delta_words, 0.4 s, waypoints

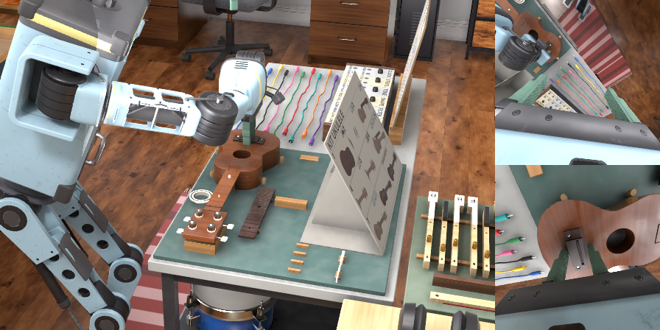R 15 999 1909, 0 100 0, -25 0 -97, 37. L -52 668 2068, 0 100 0, -39 0 92, 110. Base. Camera 1878, 1 49 87, 100 -1 0

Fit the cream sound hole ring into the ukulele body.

R left 11 up 33 near 19 ccw 1 open 1 L right 0 B500500500
